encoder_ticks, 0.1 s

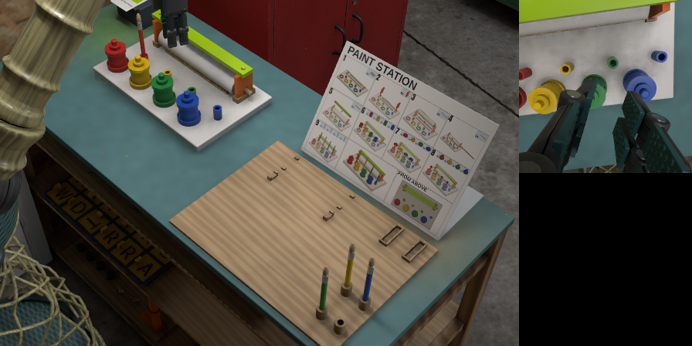R joints 139 3 35 102 -32 -50 69, 699 46 239, -1 0 -100, -35 -94 0, 30. Torso joints 617. Base. Camera -153 -1259 1407, 44 51 -73, 76 -65 0
3633,2084,2444,3204,1682,1485,2831,30,617,0,0,2048

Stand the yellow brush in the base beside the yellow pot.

3634,2084,2443,3204,1679,1485,2829,30,617,0,0,2048
